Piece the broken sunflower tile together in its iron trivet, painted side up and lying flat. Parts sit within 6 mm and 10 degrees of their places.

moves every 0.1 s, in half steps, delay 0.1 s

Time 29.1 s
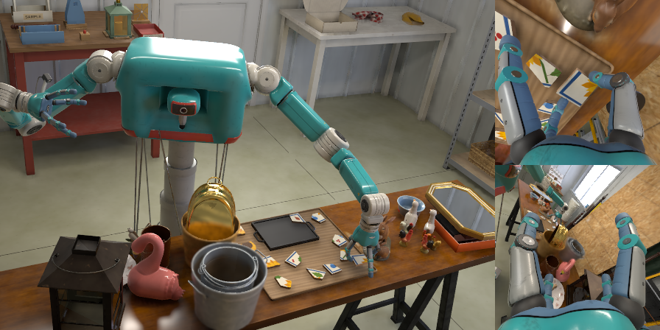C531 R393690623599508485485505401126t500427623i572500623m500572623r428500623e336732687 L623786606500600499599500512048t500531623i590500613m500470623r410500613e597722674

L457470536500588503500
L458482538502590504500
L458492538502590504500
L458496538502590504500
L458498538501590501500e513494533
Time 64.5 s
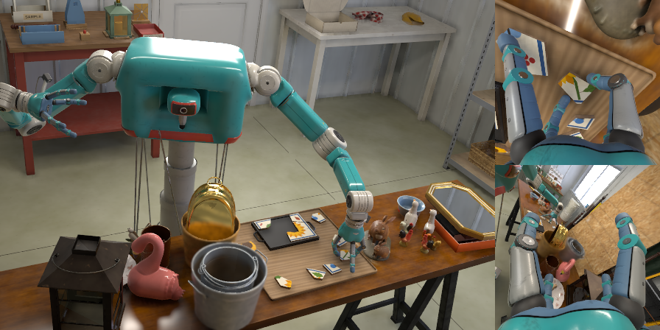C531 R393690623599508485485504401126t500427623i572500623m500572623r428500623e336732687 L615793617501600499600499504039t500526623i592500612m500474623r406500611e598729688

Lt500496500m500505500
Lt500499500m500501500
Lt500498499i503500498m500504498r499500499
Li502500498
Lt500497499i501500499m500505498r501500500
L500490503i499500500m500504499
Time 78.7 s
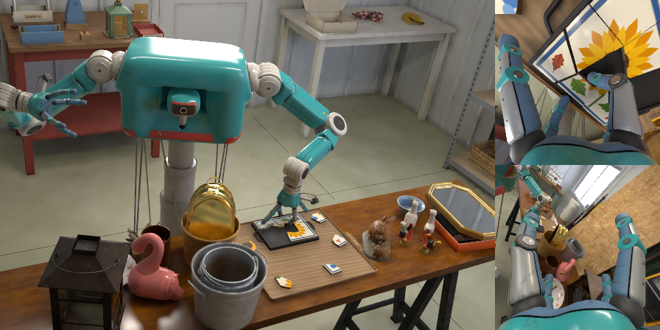C531 R393690623599508485485504401126t500427623i572500623m500572623r428500623e336732687 L566792656498600504550505414043t500529624i592500612m500473623r408500612e602728717

hold
Li502500498r498500498
hold
hold
L497498503
L496498504
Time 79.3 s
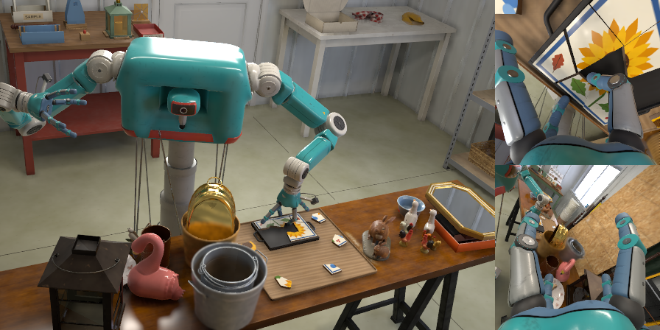C531 R393690623599508485485504401126t500427623i572500623m500572623r428500623e336732687 L566792656498600504550505414042t500528623i596500609m500472623r404500609e602728717

L497498506
L499496504
L499494501
L500490500
L500482500
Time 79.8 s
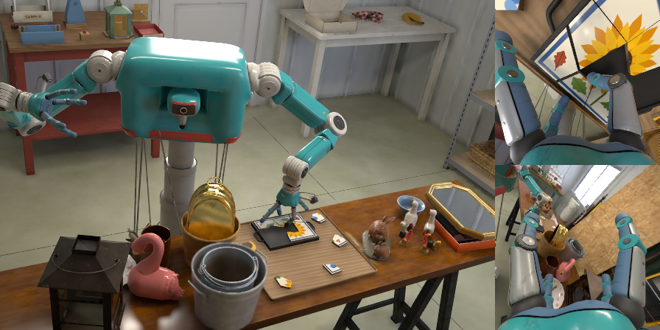C531 R393690623599508485485504401126t500427623i572500623m500572623r428500623e336732687 L565791657498600504550505414043t500528624i596500609m500472623r404500608e602728718

L500478500
hold
L500494500
hold
hold
L491482489500512500500t500503500m500497500
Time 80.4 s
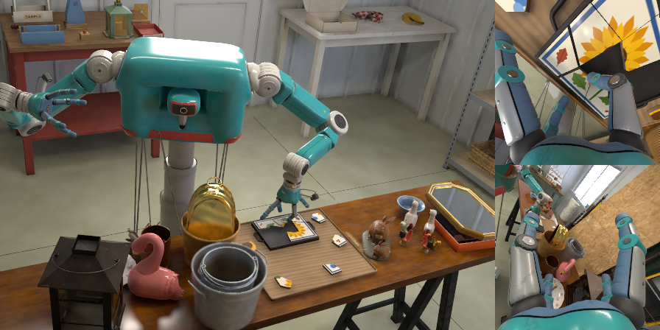C531 R393690623599508485485504401126t500427623i572500623m500572623r428500623e336732687 L565788657498600504551505414043t500528624i596500609m500472623r404500608e603727718

L479468473499526499500
L462464450499548499500
L445470429497570500500
L436486416497582500500
L434502414497586500500e460522392
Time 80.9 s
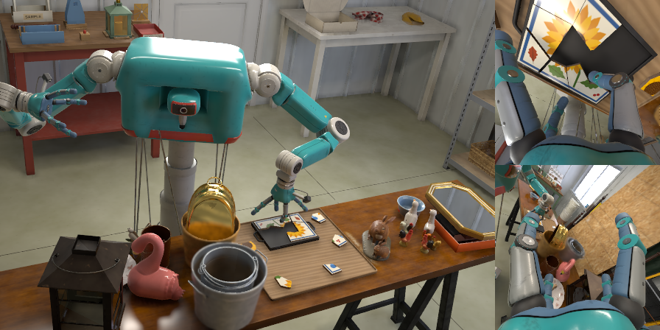C531 R393690623599508485484504401126t500427623i572500623m500572623r428500623e336732687 L557782647500600503518503402048t500531624i596500609m500469623r404500608e602728702

L434514414496586502500
L433520416496584502500
L442522424496574502500
L451524437496562502500
L467526459497544503500
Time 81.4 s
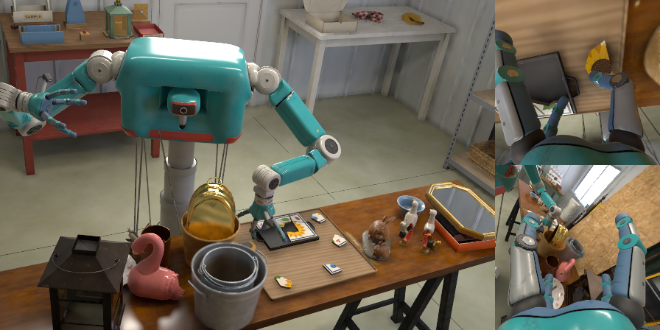C531 R393690623599508485484505401126t500427623i572500623m500572623r428500623e336732687 L540786623502600500443501418048t500531624i596500609m500469623r404500608e590731675

L482526478499524501500
L492516490499510501500
hold
hold
hold
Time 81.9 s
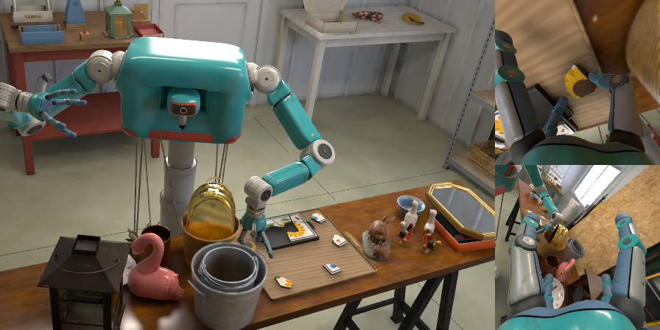C531 R393690623599508485485504401126t500427623i572500623m500572623r428500623e336732687 L535791617501600499426500432048t500531624i596500609m500469623r404500608e585732669

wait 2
L499502501
L497506503
L497508503
L499506501
L500504500
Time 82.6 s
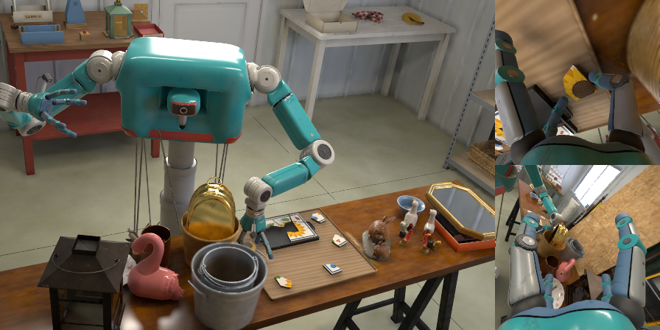C531 R393690623599508485485504401126t500427623i572500623m500572623r428500623e336732687 L534793617501600499426500432048t500531624i596500609m500469623r404500608e585733670

L501500501
hold
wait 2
L500498500t500494500m500505500
L500500500
Lt500494500m500505500
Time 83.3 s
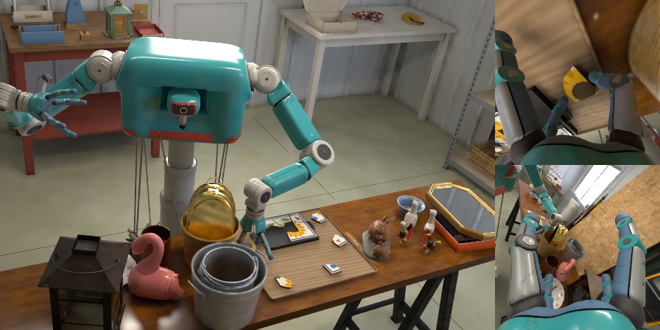C531 R393690623599508485485504401126t500427623i572500623m500572623r428500623e336732687 L534793617501600499427500432047t500530624i596500609m500470623r404500608e585733670

L499500501t500494500m500506500
Lt500498499m500501499
Lt500497498i498500502m500504498r502500502
Li497500503m500505498r503500503
Lt500497499i496500503r504500503
L501490501i496500503r504500503
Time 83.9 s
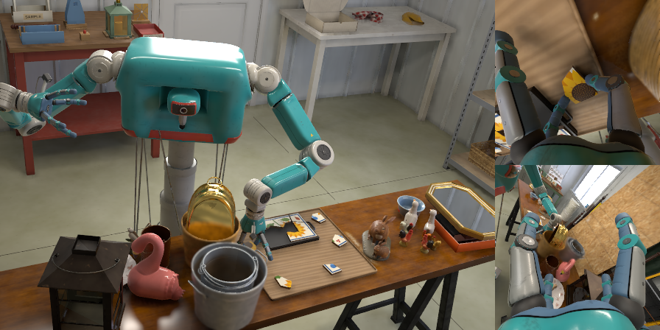C531 R393690623599508485485504401126t500427623i572500623m500572623r428500623e336732687 L534794617501600499426500432037t500524623i595500610m500474623r405500610e584733670

L501480501
L506468503497488500500
L513462509497472500500i499500501r501500501
L524462521499448501500
L531462528497428503500e522510547
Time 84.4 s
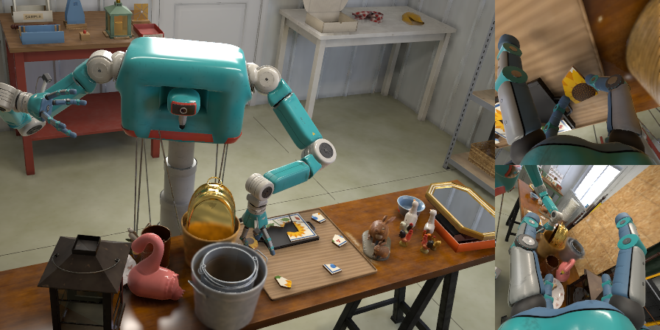C531 R393690623599508485485505401126t500427623i572500623m500572623r428500623e336732687 L536788618501600498434499425037t500524623i591500613m500474623r409500612e587732671

L539466532495416503500
L539474532495410503500
L539484532496410502500
L539494532496410499500
L537498533494410497500
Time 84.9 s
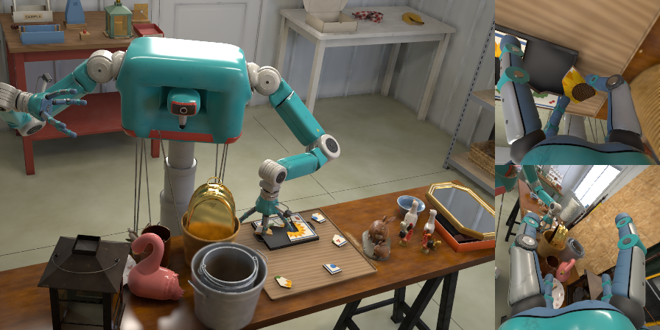C531 R393690623599508485485504401126t500427623i572500623m500572623r428500623e336732687 L546781626500600493505493400037t500524623i590500613m500474623r410500613e592735685

L537498533494410497500e510506546
L539498532496410499500e522488536
L539498532497410497500e526478528
L537498533498408496500e524478524
L539498532497408495500e522478520
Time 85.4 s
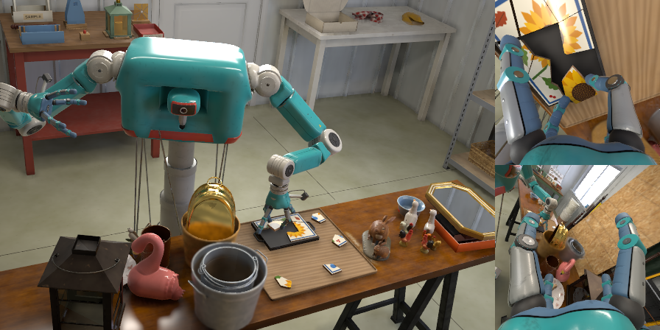C531 R393690623599508485485504401126t500427623i572500623m500572623r428500623e336732687 L556781635508599492578488439037t500524623i590500613m500474623r410500613e596734697

L537500531498410496500e521478519
L537504531498412496500e508494524
L534512528500420494500e495512530
L527520524500434497500
L519524515500456497500
